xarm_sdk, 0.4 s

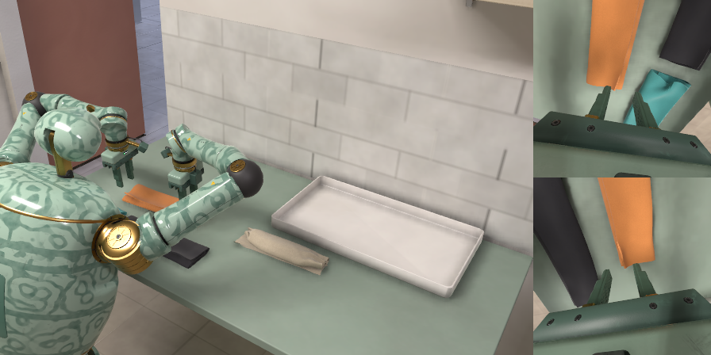R 496 -120 93, 8 1 -100, 99 9 8, 38. L 469 123 95, 9 2 -100, -99 -9 -9, 39. Base. Camera -521 -1063 972, 72 48 -50, 56 -83 2
right.set_servo_cartesian([495.6, -119.9, 93.0, 175.3, -0.1, 95.2])
right.set_gripper_position(297)
left.set_servo_cartesian([468.6, 123.0, 94.7, -174.6, 0.4, -84.6])
left.set_gripper_position(305)
base.move(0.0, 0.0, 0.0)

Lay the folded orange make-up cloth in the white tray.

right.set_servo_cartesian([507.9, -101.5, 56.8, 170.4, 0.0, 95.1])
right.set_gripper_position(328)
left.set_servo_cartesian([490.0, 110.9, 57.8, -169.3, 0.3, -85.1])
left.set_gripper_position(328)
